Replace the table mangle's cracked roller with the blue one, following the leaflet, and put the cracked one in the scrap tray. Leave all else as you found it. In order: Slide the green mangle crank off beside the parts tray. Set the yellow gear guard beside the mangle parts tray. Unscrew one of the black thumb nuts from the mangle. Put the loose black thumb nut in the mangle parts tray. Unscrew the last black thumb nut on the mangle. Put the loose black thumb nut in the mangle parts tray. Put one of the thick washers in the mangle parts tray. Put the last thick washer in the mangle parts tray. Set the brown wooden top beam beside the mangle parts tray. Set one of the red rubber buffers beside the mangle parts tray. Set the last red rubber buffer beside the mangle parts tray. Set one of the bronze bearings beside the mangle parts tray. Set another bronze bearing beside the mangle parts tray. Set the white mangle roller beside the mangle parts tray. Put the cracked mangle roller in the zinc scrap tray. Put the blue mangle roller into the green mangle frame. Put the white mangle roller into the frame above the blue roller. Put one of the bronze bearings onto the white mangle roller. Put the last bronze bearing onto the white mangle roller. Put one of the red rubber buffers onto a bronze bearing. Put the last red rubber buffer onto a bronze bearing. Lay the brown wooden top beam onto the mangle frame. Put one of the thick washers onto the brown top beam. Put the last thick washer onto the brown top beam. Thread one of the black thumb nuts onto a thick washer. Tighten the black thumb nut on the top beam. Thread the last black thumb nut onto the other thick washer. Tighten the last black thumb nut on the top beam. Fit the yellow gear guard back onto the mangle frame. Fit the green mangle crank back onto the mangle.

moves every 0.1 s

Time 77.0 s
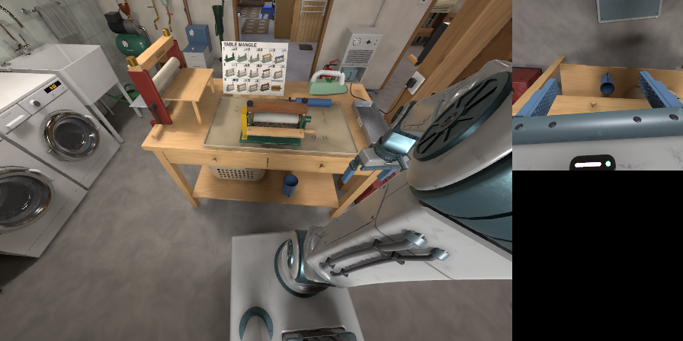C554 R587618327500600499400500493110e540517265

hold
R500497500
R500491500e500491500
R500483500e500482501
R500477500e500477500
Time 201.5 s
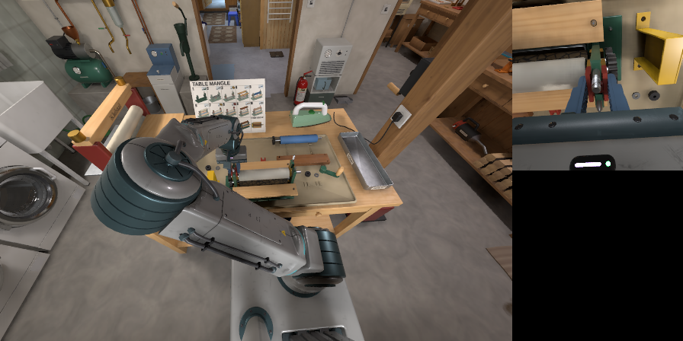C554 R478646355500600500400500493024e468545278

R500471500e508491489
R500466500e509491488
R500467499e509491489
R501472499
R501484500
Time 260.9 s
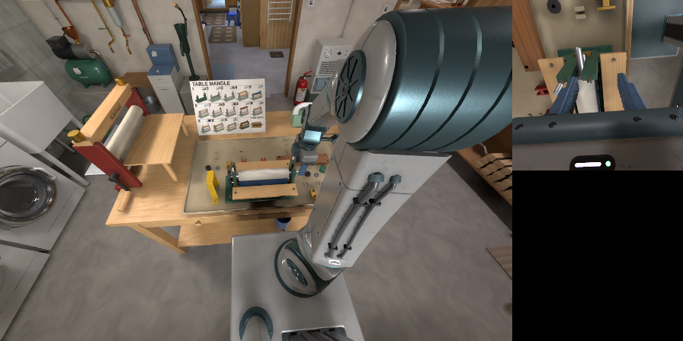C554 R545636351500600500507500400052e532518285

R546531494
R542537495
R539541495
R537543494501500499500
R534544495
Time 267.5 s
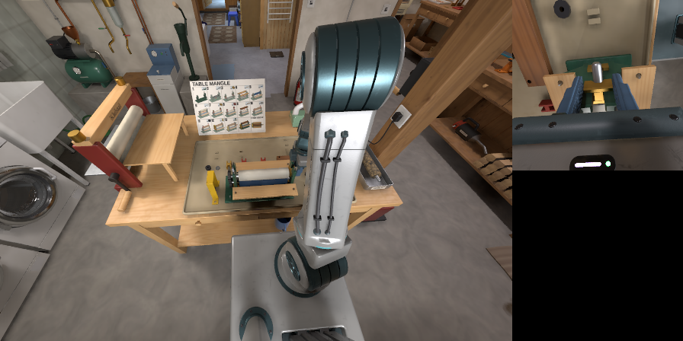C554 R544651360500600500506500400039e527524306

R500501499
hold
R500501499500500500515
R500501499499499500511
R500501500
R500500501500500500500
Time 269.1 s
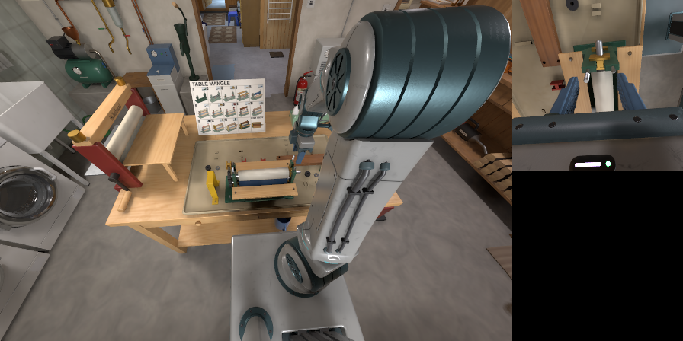C554 R539629362500600500506500400055e530519290

R451510518500500500497
R447515519
R447518519500499501500e472511524
R449522519
R450524519
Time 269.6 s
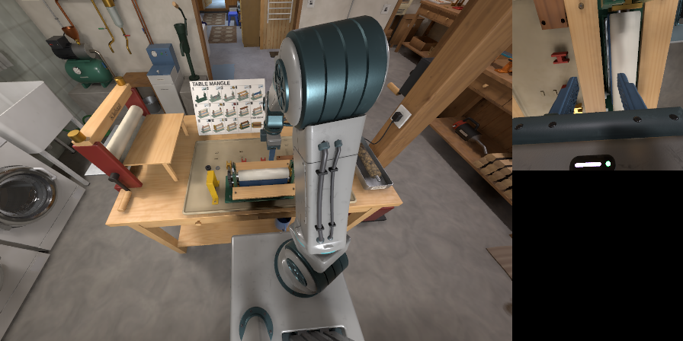C554 R513637371500600499507499400052e518524302

R450525518
R450524518
R450523519500500501500
R450522519
R450523518e468526520
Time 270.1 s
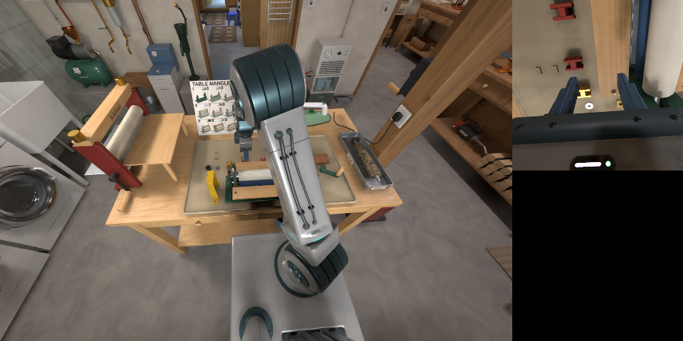C554 R487650381499600499507499400052e503535315

R450524518e467529519
R453526517500500501500e470530519
R459528516
R470528512
R481525507
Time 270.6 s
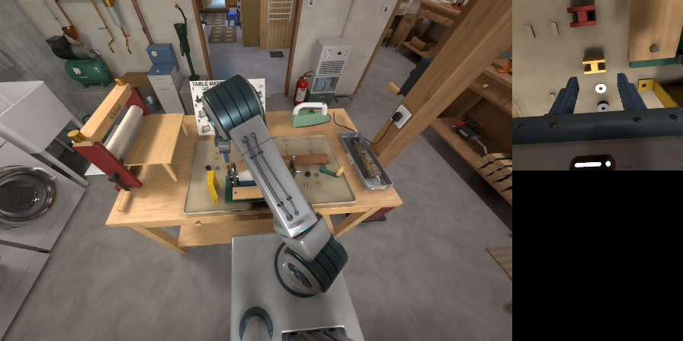C554 R464664389499600498507498400052e488550324

R491514503
hold
R500500501
hold
R500501500
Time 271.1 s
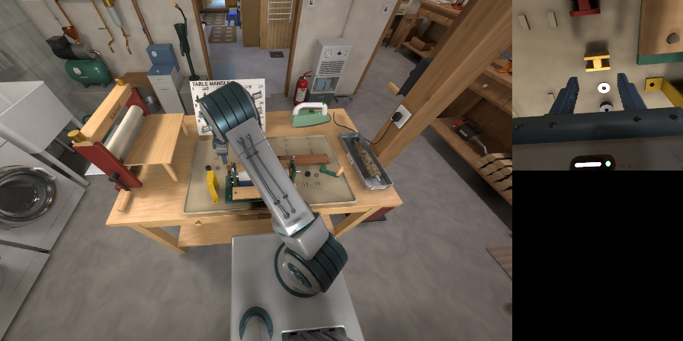C554 R462668390498600499507499400052e486553326

R499508499
R497516499501500499500
R496521500
R496521500501499499500
R499518500
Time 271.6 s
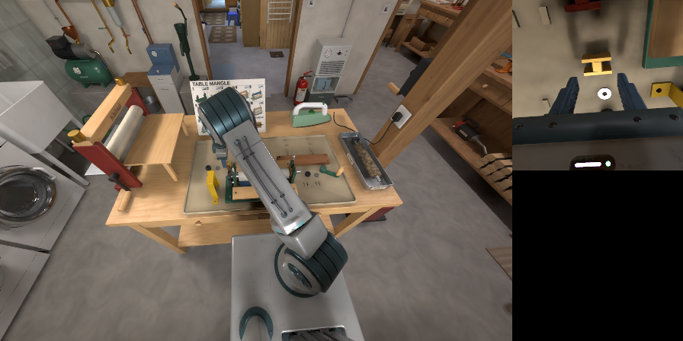C554 R461674390499600500507500400052e484558328

R500513500
R500506500
hold
hold
R501500500500500500460
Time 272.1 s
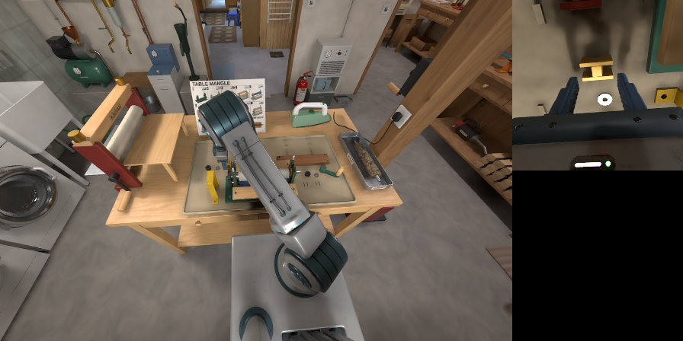C554 R460679390500600500507500400052e483559329

R501500500500500500460
R500500500500500500460
R500500500500500500490
R500499500500500500490
R500493500500500500490
R500485500
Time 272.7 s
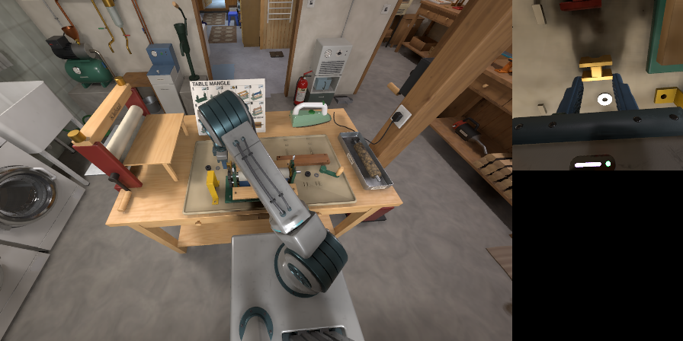C554 R460678389500600500507500400039e483559329

R501475500
R501469500
R500471500
R500477500e501491491
R500487500
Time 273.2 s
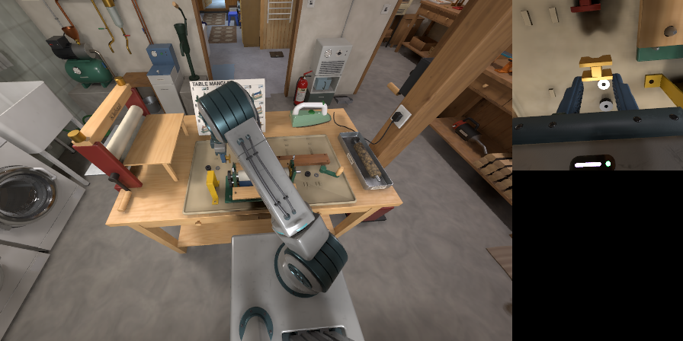C554 R460665390500600500507500400039e486552324

hold
hold
hold
R501489496
R503476491
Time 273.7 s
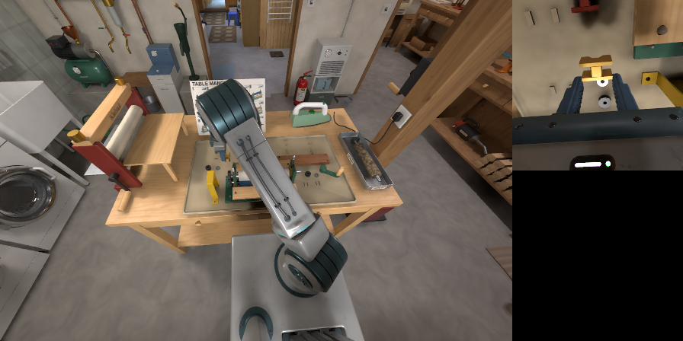C554 R461661389500600500507500400039e486551323

R506463484500501500500
R508458479
R510456475
R511457473
R512459470
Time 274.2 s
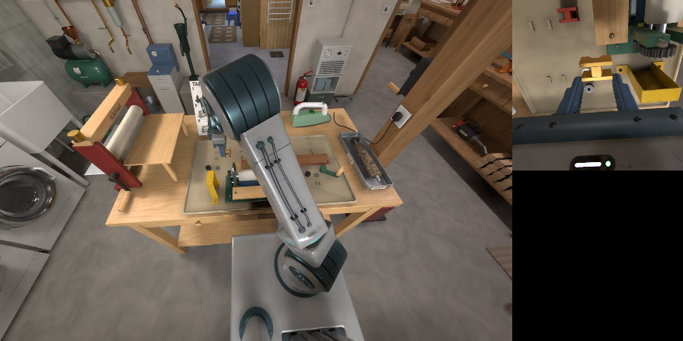C554 R465640377499600500506501400039e495536310

R513462467
R514466463
R515470462
R514478465
R511487471
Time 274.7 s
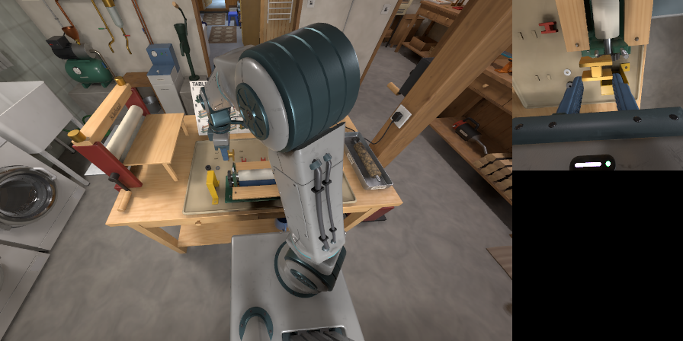C554 R472625359500600500507501400039e509523293

R507498481
R503505490
R502505497
hold
hold
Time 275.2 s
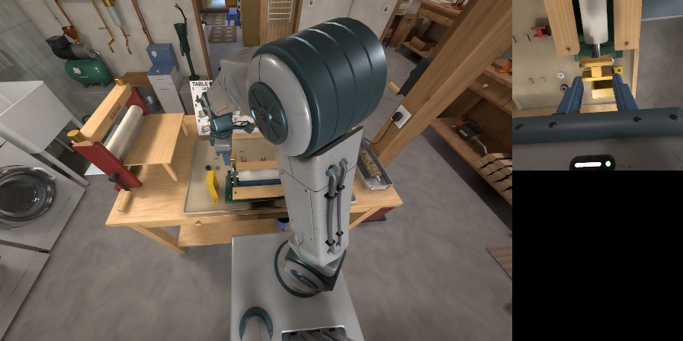C554 R474626355500600500507500400039e513522289

hold
R499503500e495501499
R500506500
R499508500
R500510501500501500500
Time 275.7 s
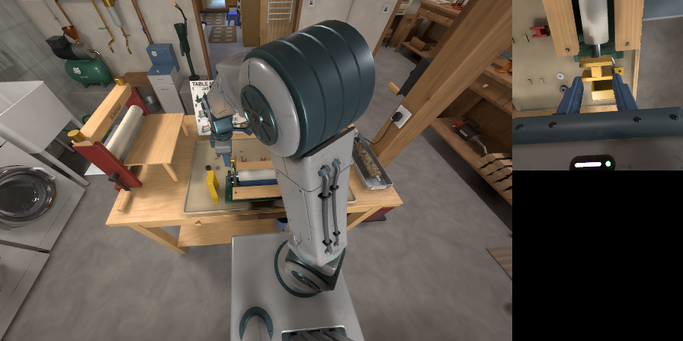C554 R473628355500600500507500400039e511522290

R500516500
R500521500
R500524500
R500524500
R501525500
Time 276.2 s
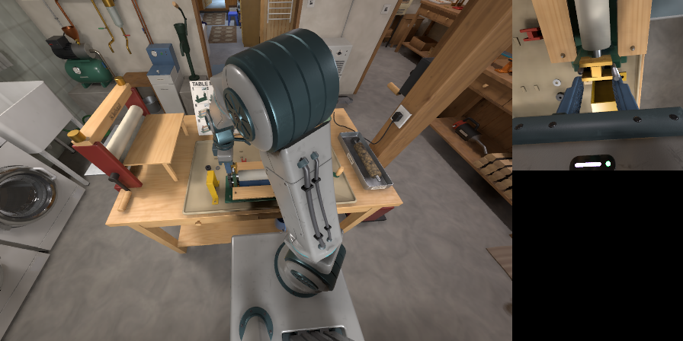C554 R473640355500600500506500400039e506525294

R501524500
R501522500
R501519500
R501515500
R501510500
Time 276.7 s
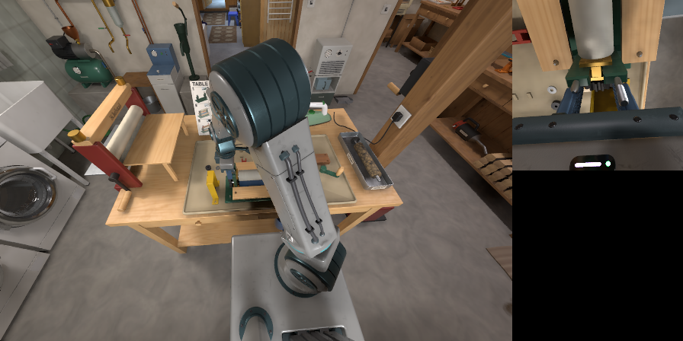C554 R473650355500600500506500400039e501528299

hold
hold
hold
R502503501500500500515
R502503501500500500511
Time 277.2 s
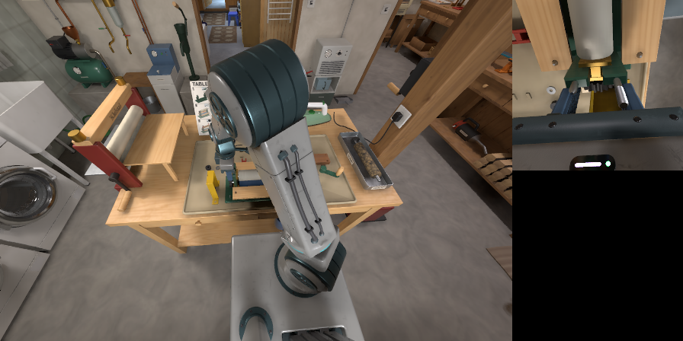C554 R473651355500600500507500400054e501528299

R501502501
hold
R501492500
R502479500
R502465500
